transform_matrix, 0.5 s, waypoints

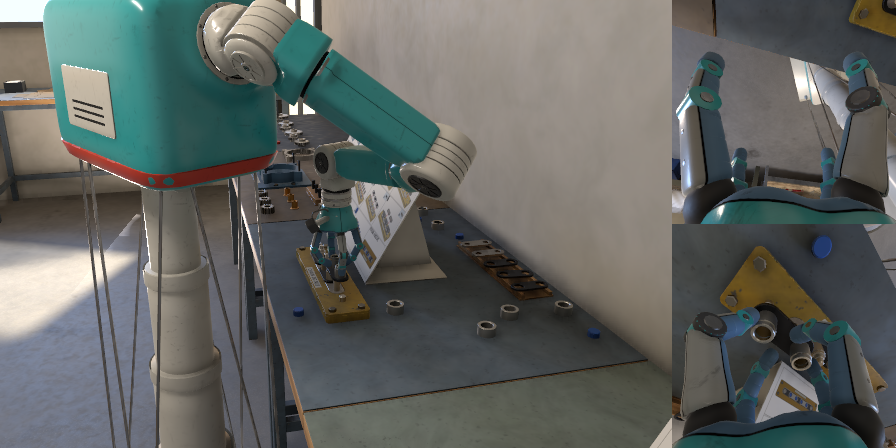R 263 -183 95, -1 -1 -100, 50 87 -1, 67, tips 0 -39 123, 17 0 118, 0 42 123, -17 0 119. L 323 227 222, -1 0 -100, 50 -87 -1, 126, tips 0 73 123, 73 0 123, 0 -73 123, -73 0 123. Base. Camera -523 -1038 597, 64 69 -34, 74 -68 -1
right matrix: -0.868 0.496 -0.006 0.263 0.496 0.868 -0.008 -0.183 0.001 -0.010 -1.000 0.095; gripper: 0.067; thumb: 0.000 -0.039 0.123; index: 0.017 0.000 0.118; middle: 0.000 0.042 0.123; ring: -0.017 0.000 0.119
left matrix: 0.867 0.497 -0.009 0.323 0.498 -0.867 0.001 0.227 -0.007 -0.006 -1.000 0.222; gripper: 0.126; thumb: 0.000 0.073 0.123; index: 0.073 0.000 0.123; middle: 0.000 -0.073 0.123; ring: -0.073 0.000 0.123
base: 0.000 0.000 0.000

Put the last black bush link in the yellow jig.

right matrix: -0.869 0.494 -0.005 0.266 0.494 0.869 -0.009 -0.186 0.000 -0.010 -1.000 0.085; gripper: 0.053; thumb: 0.000 -0.022 0.119; middle: 0.000 0.017 0.117; ring: -0.017 0.000 0.118
left matrix: 0.867 0.498 -0.009 0.323 0.498 -0.867 0.001 0.228 -0.008 -0.006 -1.000 0.222
base: 0.000 0.000 0.001
